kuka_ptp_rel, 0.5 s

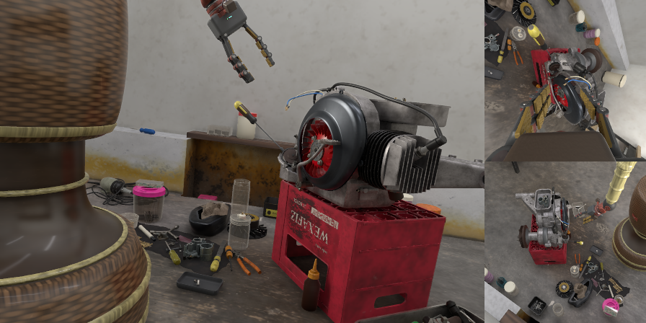R joints 4 8 61 99 48 -32 -116, 548 -148 617, 49 -43 -76, 69 -33 64, 67. Torso joints 31. Camera -237 -807 538, 74 65 -18, 67 -74 10

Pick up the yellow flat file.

PTP_REL {A1 -4.78, A2 16.51, A3 -22.30, A4 -2.59, A5 28.14, A6 5.60, A7 -25.55}
GRIP(24.4)
